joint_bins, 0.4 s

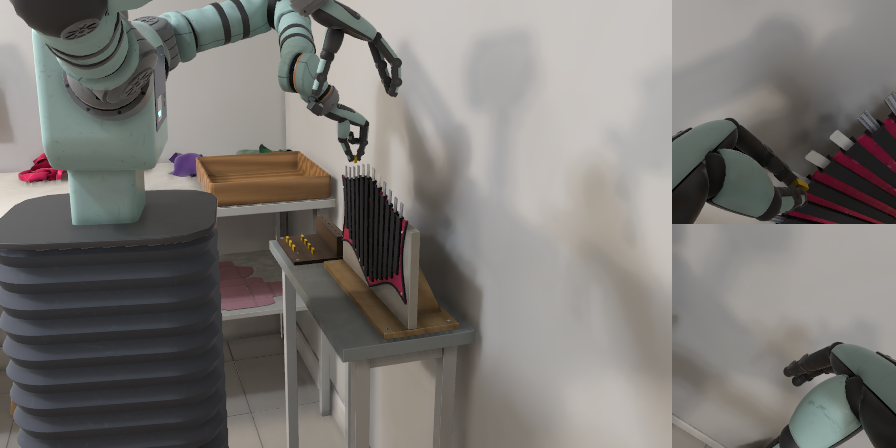R joints 134 113 -108 133 -114 86 -159, 359 -335 483, 0 0 -100, 100 0 0, 81, tips 13 -10 103, 18 89 104, 3 90 105. L joints 100 49 -99 125 84 -100 145, 437 111 300, 7 9 -99, -98 -20 -9, 0, tips 12 -33 105, 14 -47 106, 6 -37 56. Torso joints 361. Base. Camera 201 -1249 581, 14 95 -29, 99 -15 0

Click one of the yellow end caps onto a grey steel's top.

128 128 128 128 128 128 128 255 128 128 128 128 128 128 128 128 128 135 65 136 60 149 124 119 1 128 128 128 128 128 128 128 128 128 128 128 128 128
